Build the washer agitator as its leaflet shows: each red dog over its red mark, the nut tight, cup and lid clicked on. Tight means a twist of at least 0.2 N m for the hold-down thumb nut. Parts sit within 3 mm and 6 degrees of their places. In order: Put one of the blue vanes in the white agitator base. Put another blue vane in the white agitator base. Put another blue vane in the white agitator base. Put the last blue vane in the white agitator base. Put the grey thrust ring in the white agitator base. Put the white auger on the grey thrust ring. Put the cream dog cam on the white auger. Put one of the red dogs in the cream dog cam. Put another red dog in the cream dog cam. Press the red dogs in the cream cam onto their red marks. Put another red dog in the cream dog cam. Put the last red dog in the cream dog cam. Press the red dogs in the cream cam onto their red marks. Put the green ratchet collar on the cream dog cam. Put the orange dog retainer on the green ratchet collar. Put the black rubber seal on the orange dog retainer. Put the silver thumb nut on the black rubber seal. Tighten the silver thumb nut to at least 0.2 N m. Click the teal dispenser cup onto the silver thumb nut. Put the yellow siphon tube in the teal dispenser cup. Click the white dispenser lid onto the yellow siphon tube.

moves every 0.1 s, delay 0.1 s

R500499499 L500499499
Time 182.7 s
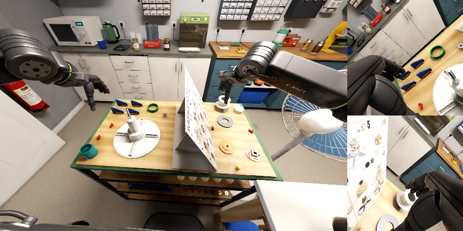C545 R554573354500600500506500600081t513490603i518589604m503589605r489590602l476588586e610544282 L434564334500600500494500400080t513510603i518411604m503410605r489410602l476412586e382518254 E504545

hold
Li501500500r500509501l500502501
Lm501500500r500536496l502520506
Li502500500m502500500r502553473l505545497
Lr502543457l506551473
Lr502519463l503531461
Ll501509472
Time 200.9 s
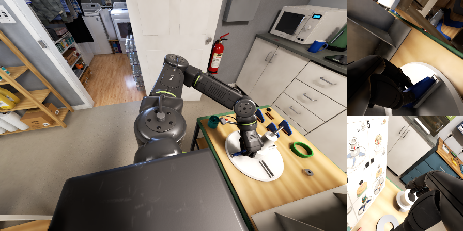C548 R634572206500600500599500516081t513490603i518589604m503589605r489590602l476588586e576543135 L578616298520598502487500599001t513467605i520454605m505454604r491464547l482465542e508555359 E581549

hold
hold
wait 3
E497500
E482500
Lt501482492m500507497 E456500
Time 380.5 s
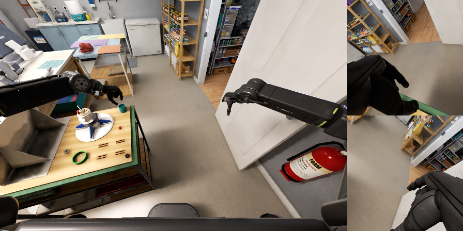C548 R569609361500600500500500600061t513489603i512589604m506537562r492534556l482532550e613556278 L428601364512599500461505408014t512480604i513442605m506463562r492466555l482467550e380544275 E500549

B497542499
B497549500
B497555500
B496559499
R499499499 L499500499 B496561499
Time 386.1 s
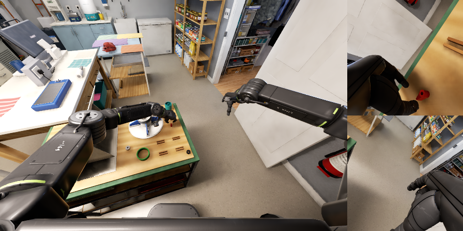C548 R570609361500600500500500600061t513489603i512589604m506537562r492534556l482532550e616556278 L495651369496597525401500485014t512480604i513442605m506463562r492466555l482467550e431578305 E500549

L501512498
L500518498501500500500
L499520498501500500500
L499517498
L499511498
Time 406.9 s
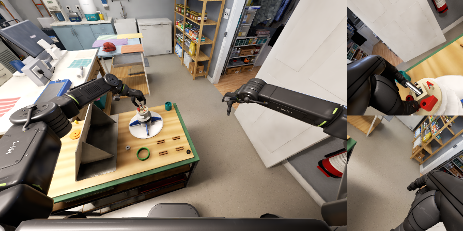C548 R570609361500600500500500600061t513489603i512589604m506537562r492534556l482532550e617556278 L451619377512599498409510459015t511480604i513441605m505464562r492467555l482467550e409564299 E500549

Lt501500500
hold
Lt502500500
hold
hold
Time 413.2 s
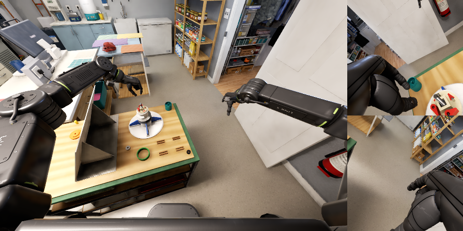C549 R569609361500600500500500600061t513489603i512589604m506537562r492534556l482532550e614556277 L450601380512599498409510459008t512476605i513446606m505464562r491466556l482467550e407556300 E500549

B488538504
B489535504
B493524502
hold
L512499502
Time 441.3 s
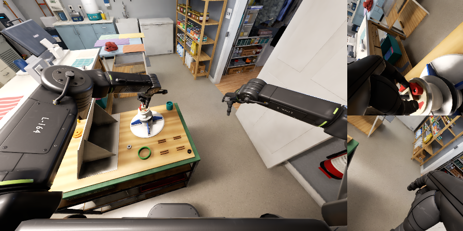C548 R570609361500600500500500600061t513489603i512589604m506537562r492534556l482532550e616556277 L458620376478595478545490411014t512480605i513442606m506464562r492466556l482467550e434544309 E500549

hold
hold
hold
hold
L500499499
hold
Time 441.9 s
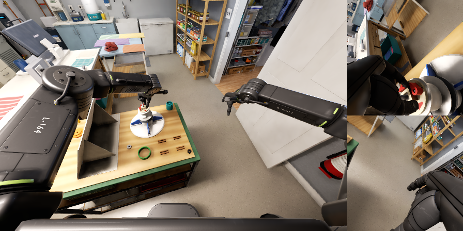C548 R570609361500600500500500600061t513489603i512589604m506537562r492534556l482532550e616556278 L458620376478595478545490411014t512480605i513442606m506464562r492466556l482467550e434545310 E500549

L501500499
hold
hold
hold
hold
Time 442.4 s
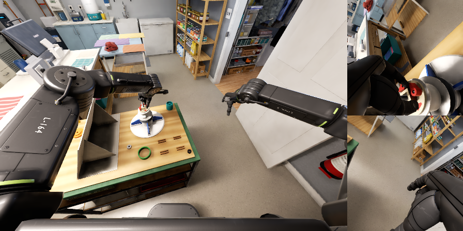C548 R570609361500600500500500600061t513489603i512589604m506537562r492534556l482532550e616556278 L459620376478595478545490411014t512480605i513442606m506464562r492466556l482467550e435545310 E500549

hold
L499498499
L499496499
L499492499
L499488498
L501479499e502489499
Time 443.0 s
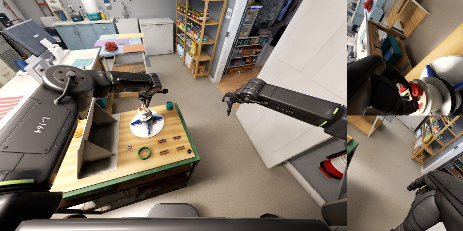C548 R570609361500600500500500600061t513489603i512589604m506537562r492534556l482532550e616556277 L459618376478595479545490411014t512480605i513442606m506464562r492466556l482467550e434544309 E500549

L503473499e503485498
L503477499
hold
hold
hold
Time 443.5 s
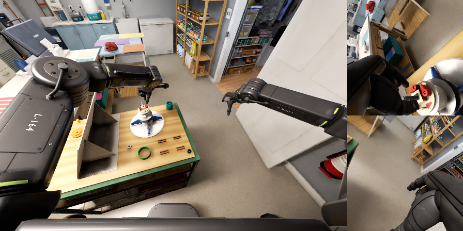C548 R570608361500600500500500600061t513489603i512589604m506537562r492534556l482532550e616556278 L460611377478595479545490411014t512480605i513442606m506464562r492466556l482467550e435539309 E500549

hold
L484484496500506501500t500499500i500501500
L468469492500512502500
L456456489500516503500
L451452488500518504500e451468474
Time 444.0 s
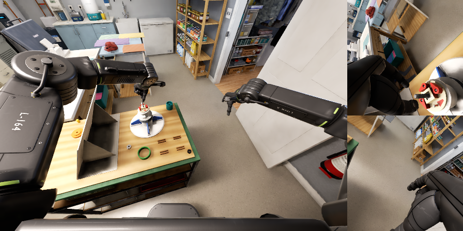C549 R570609361500600500500500600061t513489603i512589604m506537562r492534556l482532550e616556277 L452603375475595481536491407013t512479605i513442606m506464562r492466556l482467550e425533305 E500549

L450451488501518504500e452471471
L450451488501518504500e453475468
L448456487500518504500e453482466
L445463487500518504500e453488463
L441475486501518503500e450502462
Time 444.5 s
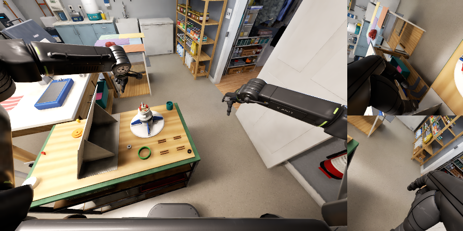C548 R570609361500600500500500600061t513489603i512589604m506537562r492534556l482532550e616556278 L430584371465593491509494401013t512479605i513442606m506464562r492466556l482467550e406524292 E500549

L436486485501518503500e448515460
L433494484501518503500e449526459
L431498484502518503500e453530458
L431500484502518504500
L433503484502519504500
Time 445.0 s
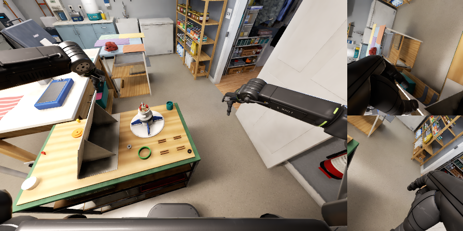C548 R570608361500600500500500600061t513489603i512589604m506537562r492534556l482532550e617556278 L406581366461592502486496401013t512479605i513442606m506464562r492466556l482467550e386532275 E500549

L438514485502519504500
L445527486503518503500
L452541487503518503500
L457550489503518503500
L460555489503518503500
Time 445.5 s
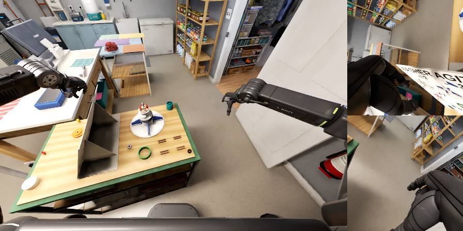C548 R570609361500600500500500600061t513489603i512589604m506537562r492534556l482532550e617556278 L382595361459590516459498409013t512479605i513442606m506464562r492466556l482467550e377543262 E500549

L461557489503519502500
L461557489503519502500
L461557489504519502500
L460557490504518502500
L461554490505517503500
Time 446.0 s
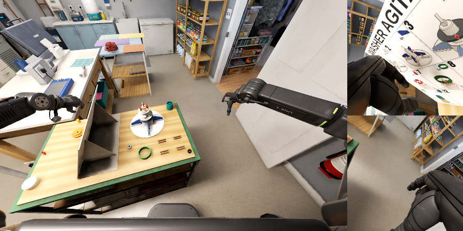C548 R570609361500600500500500600061t513489603i512589604m506537562r492534556l482532550e617556278 L368617358463589528438500421013t512479605i513442606m506464562r492466556l482467550e375552259 E500549

L472538493504512502500
L485520496
hold
L500501498
hold
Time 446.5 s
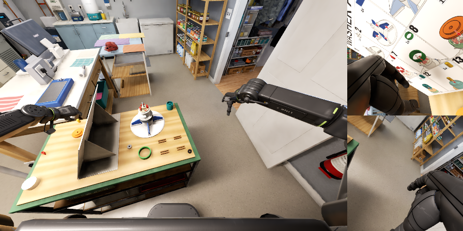C548 R570609361500600500500500600061t513489603i512589604m506537562r492534556l482532550e617556278 L361626357465587535430501428013t512479605i513442606m506464562r492466556l482467550e376558261 E500549

hold
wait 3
L502498499
L503498499
hold
hold
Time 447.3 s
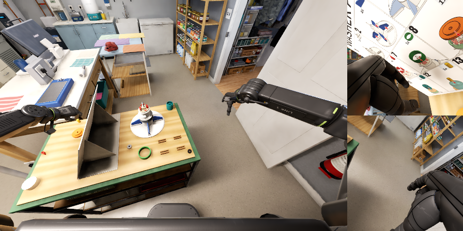C548 R570609361500600500500500600061t513489603i512589604m506537562r492534556l482532550e617556278 L361626357465587535430501428013t512479605i513442606m506464562r492466556l482467550e376558260 E500549

hold
B500500501
B501504509
B504512525
B506520542
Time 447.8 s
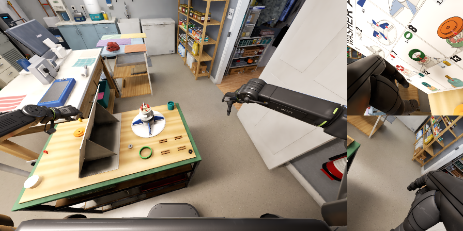C548 R569609361500600500500500600061t513489603i512589604m506537562r492534556l482532550e615556279 L361625357464587535430501428013t512479605i513442606m506464562r492466556l482467550e374558261 E500549

B507525555
B507528560
B507527558
B506523548
B504515532
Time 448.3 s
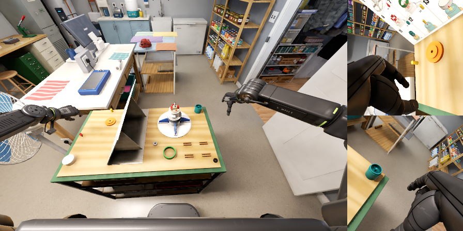C549 R570608361501600500500500600061t513489603i512589604m506537562r492534556l482532550e619556277 L362627357465587535430501428013t512479605i513442606m506464562r492466556l482467550e378558260 E500549

B502506514
hold
hold
hold
hold
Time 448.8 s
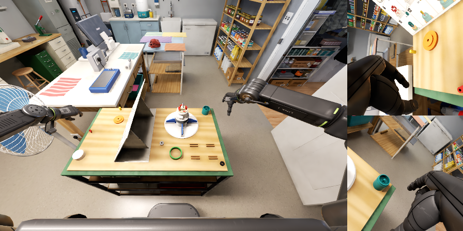C548 R570609361500600500500500600061t513489603i512589604m506537562r492534556l482532550e616556278 L361626357465587535430501428013t512479605i513442606m506464562r492466556l482467550e375558260 E500549

hold
hold
hold
hold
hold
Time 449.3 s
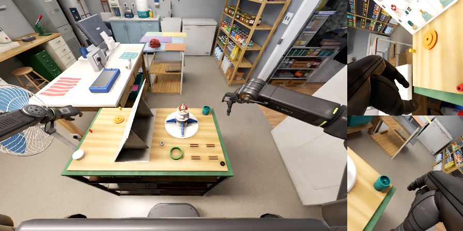C548 R570609361500600500500500600061t513489603i512589604m506537562r492534556l482532550e617556278 L361626357465587535430501428013t512479605i513442606m506464562r492466556l482467550e376558260 E500549

hold
hold
L500517499
L500535499
L500549499
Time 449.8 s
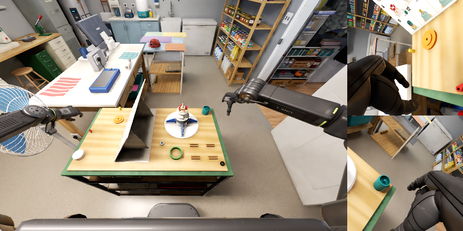C548 R570608361500600500500500600061t513489603i512589604m506537562r492534556l482532550e617556278 L361631357465587535430501428013t512479605i513442606m506464562r492466556l482467550e377560262 E500549

L500554499e513539516
L500551499e515542513
L501545498500500500500e516540510
L501530497
L501516496
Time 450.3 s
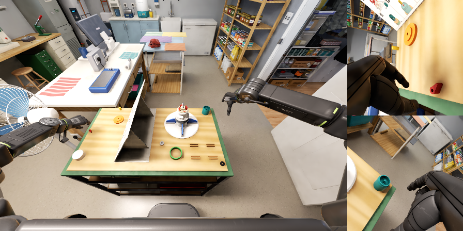C548 R570608361500600500500500600061t513489603i512589604m506537562r492534556l482532550e617556278 L361650357465587535430501429013t512479605i513442606m506464562r492466556l482467550e382574266 E500549

hold
hold
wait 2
L502501500500500501500
L503504501
L503511500
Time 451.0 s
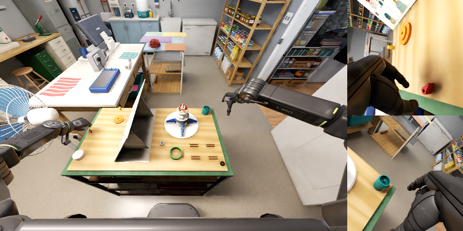C548 R570609361500600500500500600061t513489603i512589604m506537562r492534556l482532550e617556278 L361652357465587535430501428013t512479605i513442606m506464562r492466556l482467550e383576267 E500549

L502518500500500501500e512519506
L502520499e513522507
L501519498e513521506
L500513498
hold
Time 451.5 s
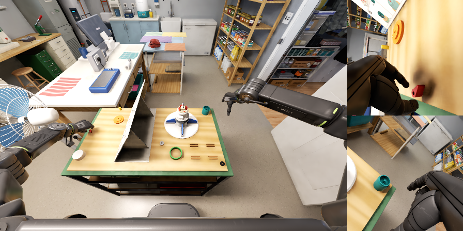C548 R570609361500600500500500600061t513489603i512589604m506537562r492534556l482532550e617556278 L362659357464587535430500429013t512479605i513442606m506464562r492466556l482467550e387583269 E500549

hold
hold
hold
Lt500497500i500503500
Lt500495500i500506500
Lt500495500
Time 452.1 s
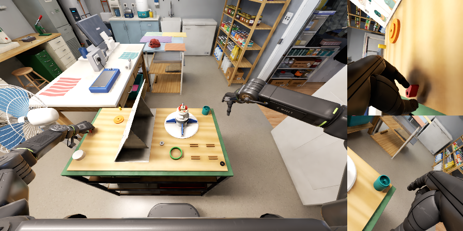C548 R570609361500600500500500600061t513489603i512589604m506537562r492534556l482532550e617556278 L362660357464587535430500428009t512476605i513445606m506464562r492466556l482467550e387584269 E500549

Lt500495500i500506500
Lt500495500i500506500
Lt500495500i501506500
Lt501496499i501504499
Lt501493497i501507497m500500498r500500498l500499498
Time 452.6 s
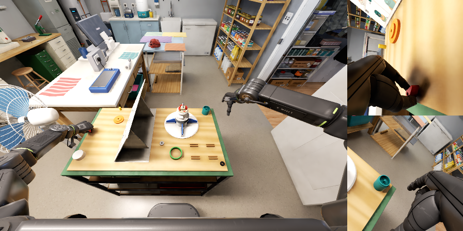C548 R570609361500600500500500600061t513489603i512589604m506537562r492534556l482532550e617556278 L362660357464587535430500428003t513472605i513450606m506464562r492466555l482467550e387584269 E500549

Lm500500497l501500498
L501499499t500491498i501509498r500500497l501500498
Lm500500497l500500498
hold
Lt501492498i502510497m500500498r500500498l500500498
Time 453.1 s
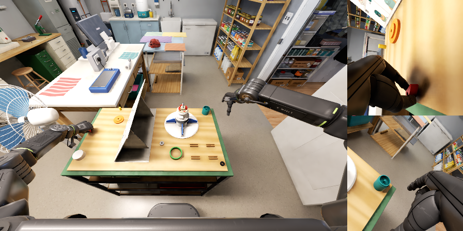C548 R570609361500600500500500600061t513489603i512589604m506537562r492534556l482532550e617556278 L362660357464587535430500428002t512471605i513450606m506463558r492466552l482467547e387584269 E500549

hold
hold
L505486498i501509497m500500499r500499499l500499499
L511471496
L520455494
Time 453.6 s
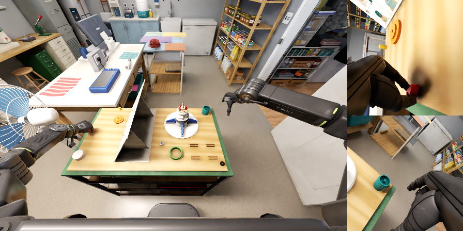C548 R570609361500600500500500600061t513489603i512589604m506537562r492534556l482532550e617556278 L364655357464586535430500428002t513472605i513451606m506463556r492465550l482466545e385581267 E500549

L528447490
L534442488
L537440487
L539439487
L539439487
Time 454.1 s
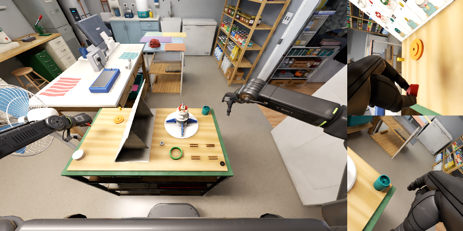C548 R570609361500600500500500600061t513489603i512589604m506537562r492534556l482532550e617556278 L375634354464586535430500429002t513472605i513451606m506463556r492465550l482466545e375562257 E500549

L538438487
L537438488
L537438488
L537438489
L537438489
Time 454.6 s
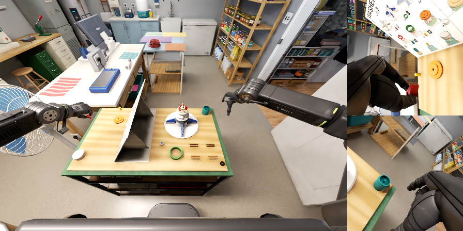C548 R570609361500600500500500600061t513489603i512589604m506537562r492534556l482532550e617556278 L392607349464586535430500428002t513472605i513451606m506463556r492465550l482466545e372555248 E500549

L537437489
L537437488
L537438488
L539441489
Re500500501 L542446490e504489518
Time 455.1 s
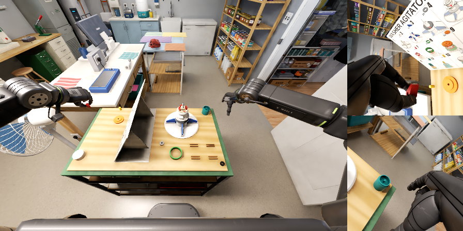C548 R570609361500600500500500600061t513489603i512589604m506537562r492534556l482532550e617556278 L405585345464586535430500428002t513472605i513451606m506463556r492465550l482466545e372552247 E500549

L550459494e507489527
L558473497e510489536
L565486500
L569493502
L571497503
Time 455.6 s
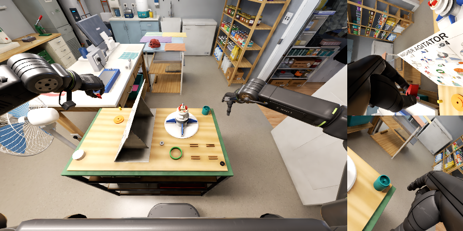C548 R570609361500600500500500600061t513489603i512589604m506537562r492534556l482532550e617556278 L428574345464587535430500428002t513472605i513451606m506463556r492465550l482466545e376548261 E500549

L571499503500501500500
L572499502500504499500e531491553
L572499502500507499500
L571500502501509499500
L569503503501510500500
